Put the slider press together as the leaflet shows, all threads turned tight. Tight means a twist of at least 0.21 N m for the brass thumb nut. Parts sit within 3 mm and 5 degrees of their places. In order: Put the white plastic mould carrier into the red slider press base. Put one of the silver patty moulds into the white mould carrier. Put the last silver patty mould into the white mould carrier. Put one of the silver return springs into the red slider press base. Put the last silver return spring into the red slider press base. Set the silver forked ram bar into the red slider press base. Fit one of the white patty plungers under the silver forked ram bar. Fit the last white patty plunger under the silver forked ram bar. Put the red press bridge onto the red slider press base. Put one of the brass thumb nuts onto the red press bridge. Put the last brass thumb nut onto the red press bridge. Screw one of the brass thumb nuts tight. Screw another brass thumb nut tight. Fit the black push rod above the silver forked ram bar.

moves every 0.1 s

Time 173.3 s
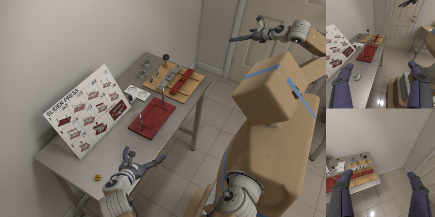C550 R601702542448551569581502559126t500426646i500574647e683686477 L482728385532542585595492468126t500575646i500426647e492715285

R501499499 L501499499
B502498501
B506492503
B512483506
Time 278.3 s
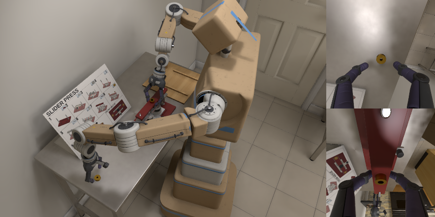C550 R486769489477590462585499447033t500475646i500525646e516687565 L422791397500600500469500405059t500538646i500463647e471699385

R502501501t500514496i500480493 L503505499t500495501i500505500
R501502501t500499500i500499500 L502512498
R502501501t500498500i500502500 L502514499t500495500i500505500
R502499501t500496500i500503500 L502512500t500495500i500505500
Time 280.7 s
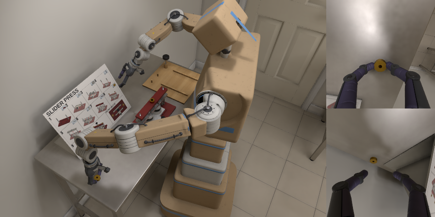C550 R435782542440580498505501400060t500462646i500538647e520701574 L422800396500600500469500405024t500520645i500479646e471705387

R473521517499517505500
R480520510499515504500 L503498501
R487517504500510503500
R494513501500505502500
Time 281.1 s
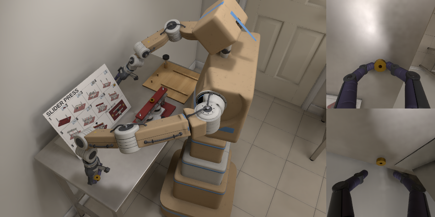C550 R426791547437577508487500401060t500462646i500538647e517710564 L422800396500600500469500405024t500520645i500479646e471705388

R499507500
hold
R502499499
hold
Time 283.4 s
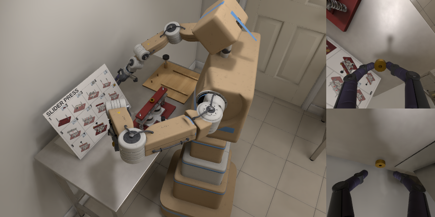C550 R426792546437577509486500401060t500462646i500538647e516712561 L445771428482598513524517404024t500520645i500479646e476689372

L531475542502486495500e490468537
L531476542501486493500e493466543
L531475543500484492500e496467547
L531477542499483491500e499472549
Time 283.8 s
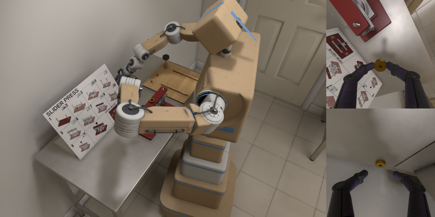C550 R426792546437577509486500401060t500462646i500538647e516712561 L458761446487599511546515413024t500520645i500479646e473675389

L531479542498483490500e502477551
L529484541496481490500e503485553
L526491537494479492500e505491552
L517501524495484495500e505496538
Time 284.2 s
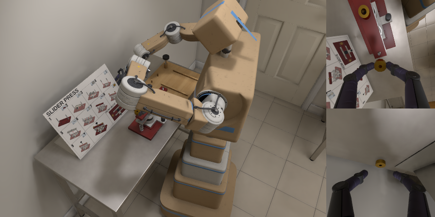C550 R426792546437577508486500401060t500462646i500538647e516712561 L470755463498600502570503429024t500520645i500479646e475667410

L508509509498491499500e502502519
R502498499 L503507501500496500500
L501502498
hold
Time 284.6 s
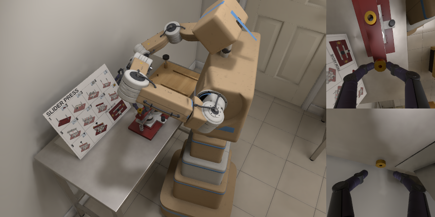C550 R426792546437577509486500401060t500462646i500538647e516712561 L472758465500600500576500435024t500520645i500479646e475668415

hold
hold
hold
L500499499
hold
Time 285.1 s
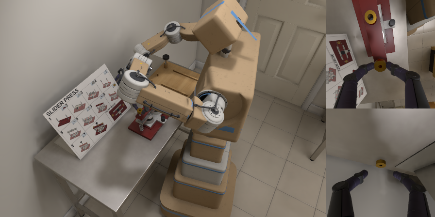C550 R426792547437577509486500401060t500462646i500538647e516712562 L472758465499600500576501435024t500520645i500479646e475668415

L500499499
L501499499
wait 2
L501499499
L501501499500499501500
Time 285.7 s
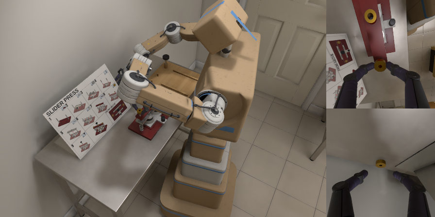C550 R426792546437577508486500401060t500462646i500538647e516712561 L472759465499600500576501435024t500520645i500479646e475668415

L501503499
L502504499
L502505500
L501505500
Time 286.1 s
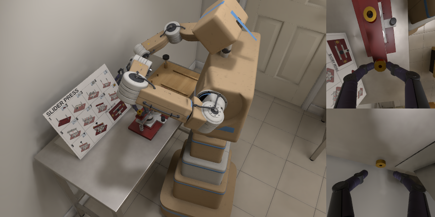C550 R426792546437577509486500401060t500462646i500538647e516712561 L472761465499600500576501435024t500520645i500479646e475669415

L501505500
L502504499
L502504499
L501504499
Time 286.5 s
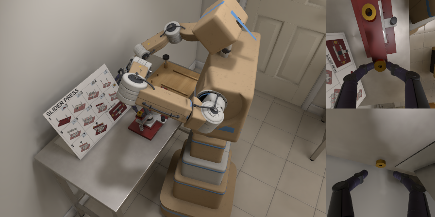C550 R426792546437577508486500401060t500462646i500538647e516712561 L472763465499600500576501435024t500519645i500479646e474671415

L501504499
L501498499
hold
L501499500
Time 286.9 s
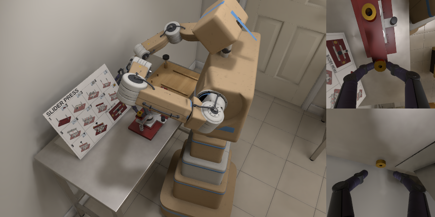C550 R426792546437577508486500401060t500462646i500538647e516712561 L472763465499600500576501435024t500519645i500480646e474671415

hold
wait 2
R500505500t500505500i500495500
R498512501
R497513501t500505500i500495500
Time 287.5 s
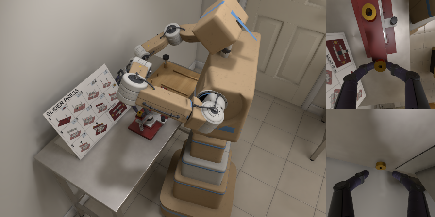C550 R426795547437577509486500401053t500465646i500535647e516714559 L472763465499600500576501435024t500519645i500480646e474671416

R497511500t500505500i500495500
R499510500t500505500i500495500
R499507500t500505500i500495500
R500503500t500505500i500495500
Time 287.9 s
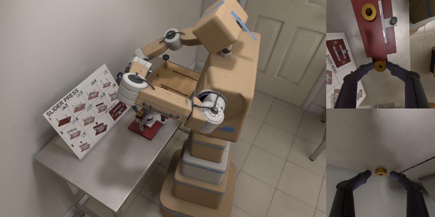C550 R424800547437577508486500401042t500471646i500529647e516718554 L472763465499600500576501435024t500520645i500480646e474671416

R502500500t500505500i500495500
Rt500505500i500495500 Lt500486495i500523490
Rt500505500i500495500
Rt500505500i500495500
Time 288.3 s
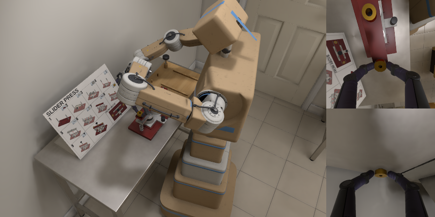C550 R424801547437577508486500401029t500477646i500523647e516719554 L472763465499600500576501435024t500520646i500480646e474671416

Rt500505500i500495500
Rt500502499i500495498
Rt500508497i500487495
Rt500513495i500480492
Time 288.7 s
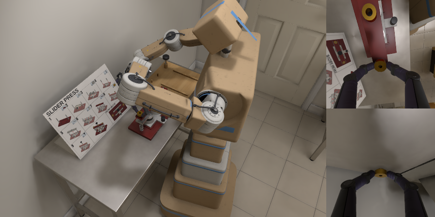C550 R424801547437577509486500401026t500479646i500522647e516719554 L472763465499600500576501435024t500520646i500480646e474671416

Rt500508497i500489496
Rt500506498i500492498
hold
hold
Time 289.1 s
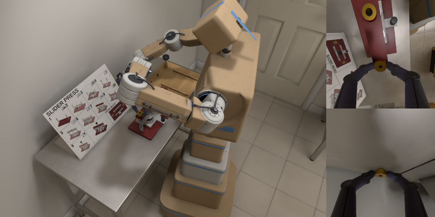C550 R424801547437577509486500401025t500479646i500521646e516719554 L472763465499600500576501435023t500520646i500480646e474671416

hold
hold
hold
R502498499
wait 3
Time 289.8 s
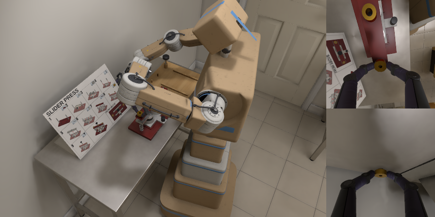C550 R423801547437577509486500401025t500479646i500521646e516719553 L472763465499600500576501435023t500520646i500480646e474671416

R504489499500498500500
R506479498500494500500
R515472496501489499500t500507497i500490497
R526470491503485497500t500509497i500488496
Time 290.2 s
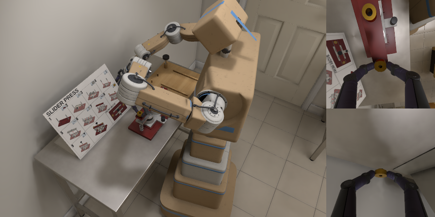C550 R428793545437577503497501400025t500479645i500521646e517713562 L472763465499600500576501435023t500520646i500480646e474671416

R536469486503483497500t500510496i500486495
R543468483503482496500t500511496i500483494e512467533
R546469481502482496500t500513495i500481493e513469528
R546471480502483496500t500514495i500479492e513473523
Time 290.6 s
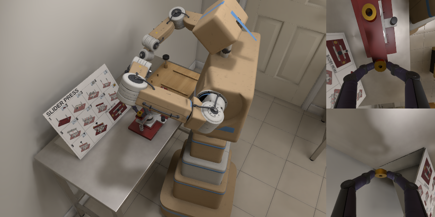C550 R443782539440580492520505402024t500480645i500520646e522699577 L472763465499600500576501435024t500520646i500480646e474671416

R546472480501484496500e513477520
R546473480501484497500e513479517
R547474480500484497500e516481517
R546475480499484498500e516484516
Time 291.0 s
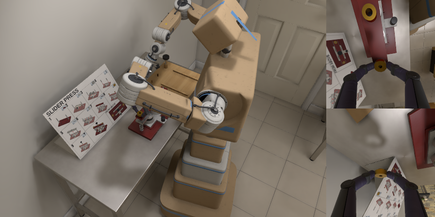C550 R465769529447582478544505411024t500480645i500520646e529690585 L472763465499600500576501435023t500520646i500480646e474671416

R546475480498483499500e517486516
R546475480497482499500e519487516
R547477480496481500500e522490518
R545479481496481501500
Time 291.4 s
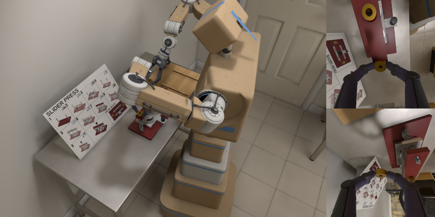C550 R484760520455581462566502425024t500480645i500520646e537684593 L472763465499600500576501435024t500520646i500480646e474671416

R540482483496481501500
R538486484496481501500
R531492486496481502500
R523498489497483502500
